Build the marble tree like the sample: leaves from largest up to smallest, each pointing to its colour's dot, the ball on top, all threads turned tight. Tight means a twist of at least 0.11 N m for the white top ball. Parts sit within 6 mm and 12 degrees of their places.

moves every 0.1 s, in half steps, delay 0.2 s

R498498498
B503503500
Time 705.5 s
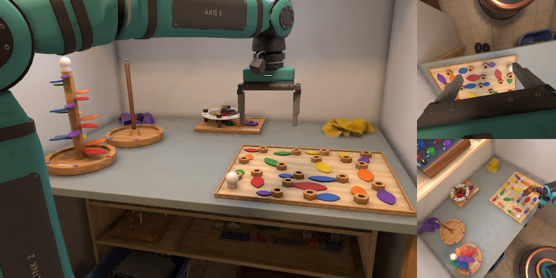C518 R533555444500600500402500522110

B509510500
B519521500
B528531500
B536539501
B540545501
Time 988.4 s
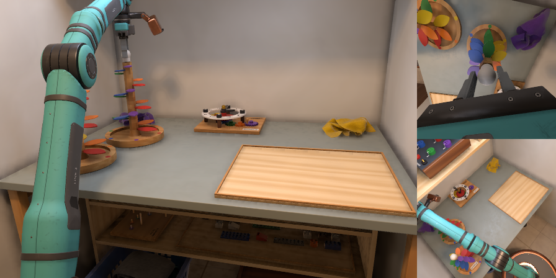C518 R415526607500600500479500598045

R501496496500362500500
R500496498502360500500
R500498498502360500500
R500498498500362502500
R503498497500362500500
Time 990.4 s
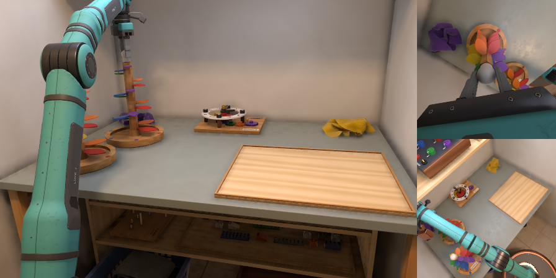C518 R415525607500600500556500417037

R500498498500516500500
R500500498500558500500
R500502498500600500500
R501502496500628500500
R503502497500638500500
R503502497500640500500
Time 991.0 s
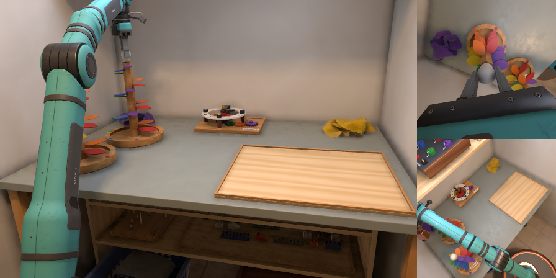C518 R415525607500600500534500406036

R501502496500640500500
R501502496500640500500
R501502496500640500500
R501502496500640500500
R501504496500640500500
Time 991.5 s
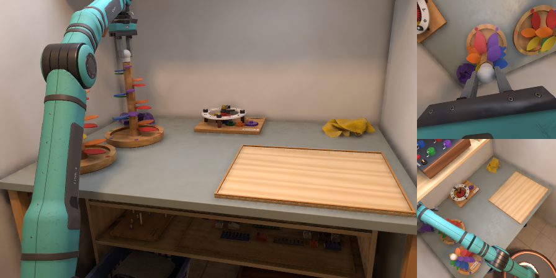C518 R415526607500600500439500421036

R499504496500640500500
R499504496500640500500
R499504496500640500500
R499504496500640500500
R499504496500640500500
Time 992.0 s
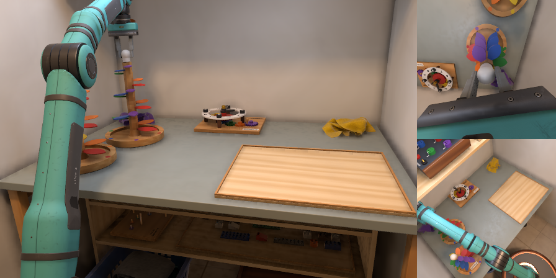C518 R415526607500600500400500509036

R499504496500640500500
R499504496500640500500
R499504496500640502500
R501504496500640502500
R501504496500640502500
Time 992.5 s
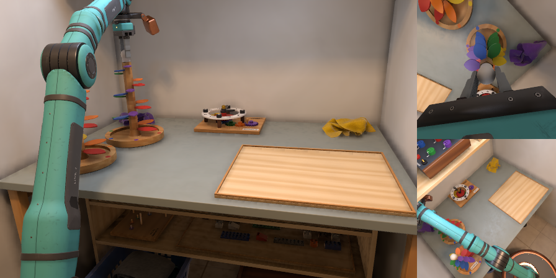C518 R415526607500600500454500589036

R501504496498622500500
R498504498498582500500
hold
hold
hold
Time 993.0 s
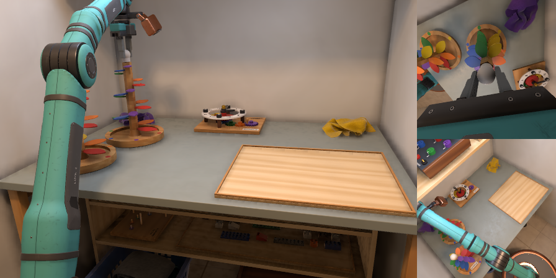C518 R415526607500600500542500591036

hold
R498502498500500502510
R498502498500500502509
hold
hold
